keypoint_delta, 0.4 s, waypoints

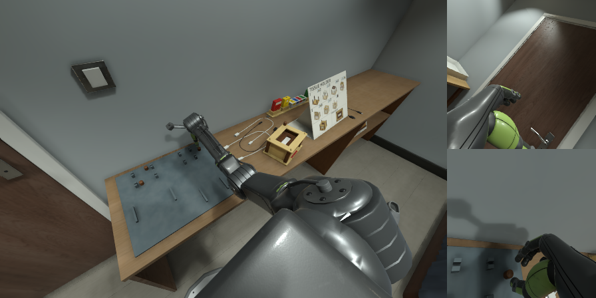R -134 564 607, 1 100 0, -4 0 100, 27, tips 15 26 124, 24 67 126, 7 68 125, -10 40 66, -21 39 59. L -485 245 -182, -24 0 97, 92 33 23, 96, tips 15 12 123, 21 -106 124, 4 -106 125, -13 -107 122, -28 -104 102. Base. Head -40 45. Camera 633, 0 71 70, 100 0 0

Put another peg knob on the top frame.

R503543500500500496499500505t500499500i500499500m500500500r500500500l500500500 L500500500 B500500500 E500500
